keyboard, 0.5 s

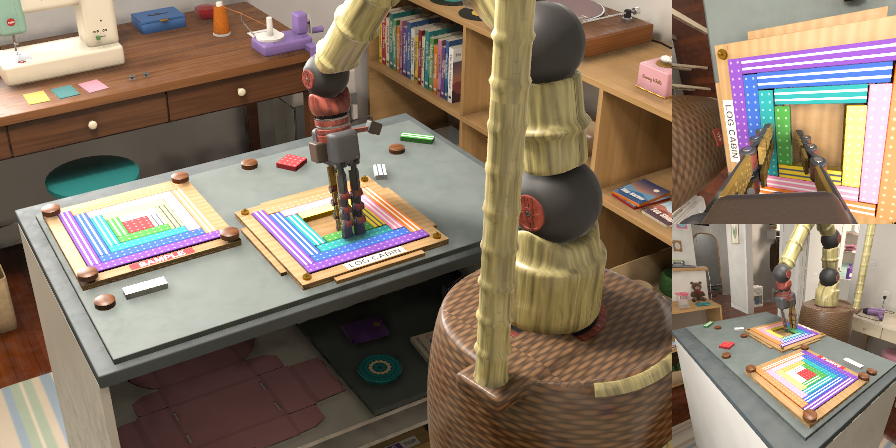R -7 875 1526, 11 97 -21, -46 23 86, 35. Base. Camera 920, -2 50 87, 100 3 0

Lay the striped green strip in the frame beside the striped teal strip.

> d11 r37 w27 i1 e4
